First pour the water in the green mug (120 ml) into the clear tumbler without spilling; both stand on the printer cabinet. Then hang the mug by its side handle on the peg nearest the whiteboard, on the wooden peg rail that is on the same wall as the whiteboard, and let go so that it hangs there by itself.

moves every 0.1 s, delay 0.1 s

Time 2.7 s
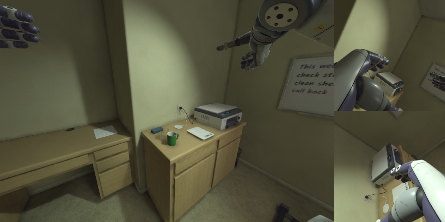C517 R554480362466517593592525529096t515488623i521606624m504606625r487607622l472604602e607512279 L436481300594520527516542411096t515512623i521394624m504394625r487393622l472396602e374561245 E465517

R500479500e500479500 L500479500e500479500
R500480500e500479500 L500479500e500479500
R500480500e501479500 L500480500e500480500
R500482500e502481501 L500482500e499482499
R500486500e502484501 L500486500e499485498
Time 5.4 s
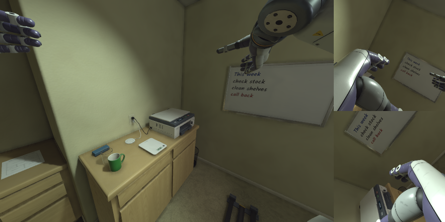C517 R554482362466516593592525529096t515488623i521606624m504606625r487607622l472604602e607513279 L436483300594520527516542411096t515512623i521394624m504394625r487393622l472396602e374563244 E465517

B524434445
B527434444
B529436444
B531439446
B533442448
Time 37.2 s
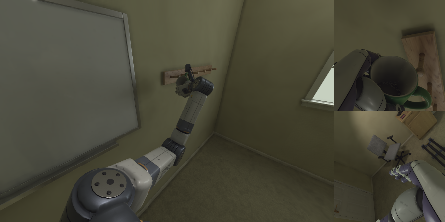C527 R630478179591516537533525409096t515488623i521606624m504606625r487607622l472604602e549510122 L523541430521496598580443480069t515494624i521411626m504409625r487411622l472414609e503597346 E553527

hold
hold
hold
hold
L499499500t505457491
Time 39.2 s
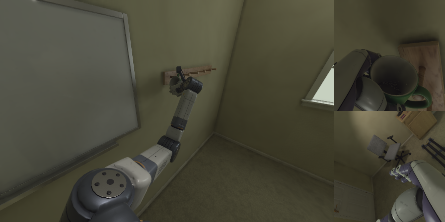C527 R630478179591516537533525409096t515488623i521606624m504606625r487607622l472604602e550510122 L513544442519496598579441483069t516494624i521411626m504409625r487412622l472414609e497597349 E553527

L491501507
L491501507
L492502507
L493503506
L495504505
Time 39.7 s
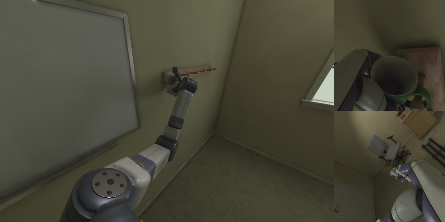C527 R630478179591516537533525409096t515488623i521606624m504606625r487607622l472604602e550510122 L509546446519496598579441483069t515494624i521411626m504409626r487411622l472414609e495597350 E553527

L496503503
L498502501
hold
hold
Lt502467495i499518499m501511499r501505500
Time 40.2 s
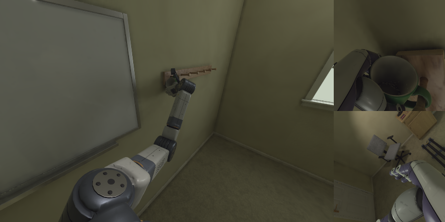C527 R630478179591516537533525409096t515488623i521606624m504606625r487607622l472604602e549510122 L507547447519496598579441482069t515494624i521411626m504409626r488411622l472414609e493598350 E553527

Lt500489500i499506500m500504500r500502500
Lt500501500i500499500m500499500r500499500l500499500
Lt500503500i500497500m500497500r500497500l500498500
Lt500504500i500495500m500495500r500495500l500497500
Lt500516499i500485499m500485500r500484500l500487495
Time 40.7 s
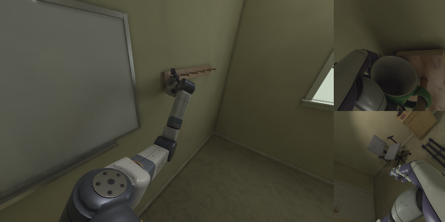C527 R630478179591516537533525409096t515488623i521606624m504606625r487607622l472604602e549510122 L507547447519496598579441483075t515497624i521408625m504407626r487410622l472413609e493598350 E553527

Lt500514499i500485498m500488500r500488500l500488495
Lt500508499i501490497m500496499l500490495
Lt500500501l500496498
hold
L500500498
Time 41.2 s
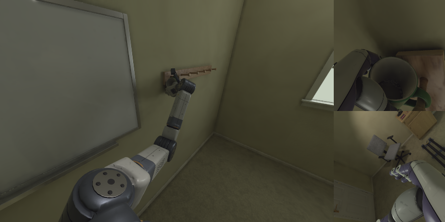C527 R630478179591516537533525409096t515488623i521606624m504606625r487607622l472604602e550510123 L507547447519496598579441483096t515511623i521394624m504396625r487396622l472398603e493598350 E553527

L499501490i500501500m500501500r500504500l500501501
L497502481t500493502i500504502m500503501r500506500l500504502e495511496
L496504470t500499500i500501500m501500500r500499500l500499500e494517493
L495505462l500498499e494520490
L496508454m500498500e498524485
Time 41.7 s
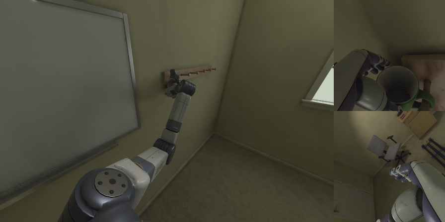C527 R630478179591517537533525409096t515488623i521606624m504606625r487607622l472604602e549510123 L506548440519496598579441482093t515507625i521398625m504399625r487400622l472402605e492602349 E553527

L497510449i500499500e509527477
L498511448e520527470
L500511450500499500500e524524467
L500510458e520519470
L501508467
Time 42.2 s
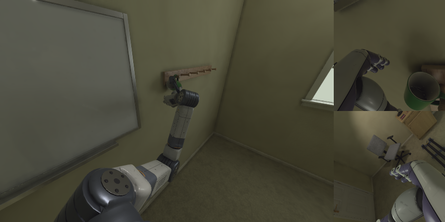C527 R630478179591517537533525409096t515488623i521606624m504606625r487607622l472604602e549510123 L505553415519496598579441482096t515509624i521396625m504396625r487397622l472397603e497615337 E553527

L500505481
hold
L500501500
hold
hold
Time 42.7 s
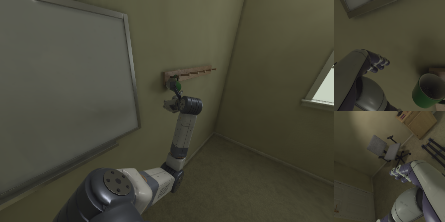C527 R630478179591516537533525409096t515488623i521606624m504606625r487607622l472604602e550510122 L505555406518496598579441483096t515509624i521397625m504396625r487397622l472397603e500619331 E553527

hold
hold
hold
hold
hold
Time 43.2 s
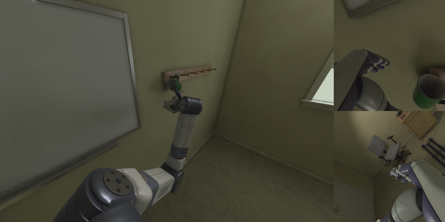C527 R630478179591516537533525409096t515488623i521606624m504606625r487607622l472604602e550510123 L505555406518496598579441483096t515509624i521397625m504396625r487397622l472397603e500619331 E553527

hold
hold
hold
hold
hold
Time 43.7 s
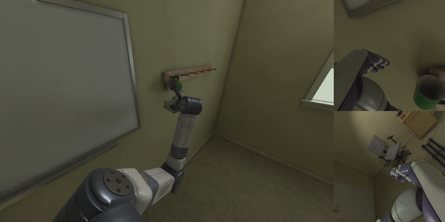C527 R630478179591516537533525409096t515488623i521606624m504606625r487607622l472604602e549510123 L505555406518496598579441483096t515509624i521397625m504396625r487397622l472397603e500619331 E553527

hold
hold
hold
hold
hold
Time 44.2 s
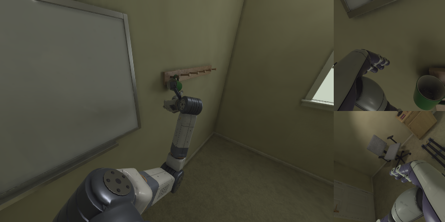C527 R630478179591516537533525409096t515488623i521606624m504606625r487607622l472604602e549510123 L505555406518496598579441483096t515509624i521397625m504396625r487397622l472397603e500619331 E553527

hold
hold
hold
hold
hold
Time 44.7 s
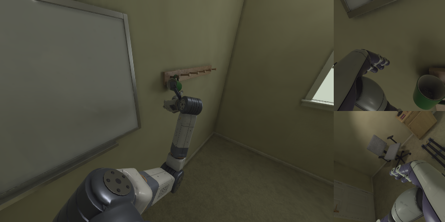C527 R630478179591516537533525409096t515488623i521606624m504606625r487607622l472604602e549510123 L505555406518496598579441483096t515509624i521397625m504396625r487397622l472397603e500619331 E553527

hold
hold
hold
hold
hold
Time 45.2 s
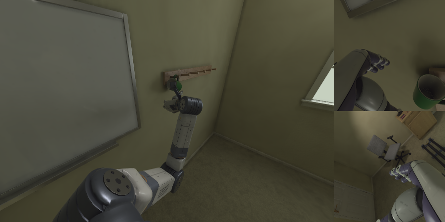C527 R630478179591516537533525409096t515488623i521606624m504606625r487607622l472604602e549510123 L505555406518496598579441483096t515509624i521397625m504396625r487397622l472397603e500619331 E553527

hold
hold
hold
hold
hold
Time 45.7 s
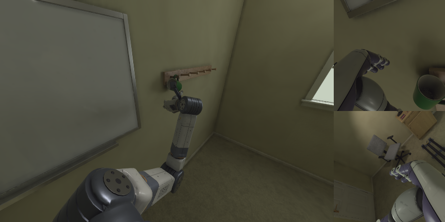C527 R630478179591516537533525409096t515488623i521606624m504606625r487607622l472604602e549510123 L505555406518496598579441483096t515509624i521397625m504396625r487397622l472397603e500619331 E553527

hold
hold
hold
hold
hold
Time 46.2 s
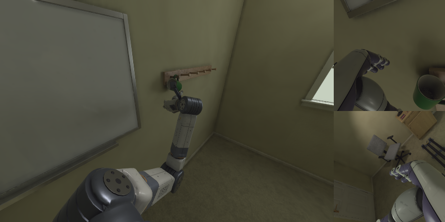C527 R630478179591516537533525409096t515488623i521606624m504606625r487607622l472604602e549510123 L505555406518496598579441483096t515509624i521397625m504396625r487397622l472397603e500619331 E553527

hold
hold
hold
hold
hold
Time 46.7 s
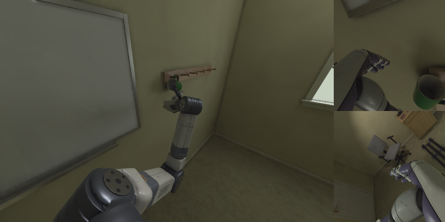C527 R630478179591516537533525409096t515488623i521606624m504606625r487607622l472604602e549510123 L505555406518496598579441483096t515509624i521397625m504396625r487397622l472397603e500619331 E553527

done
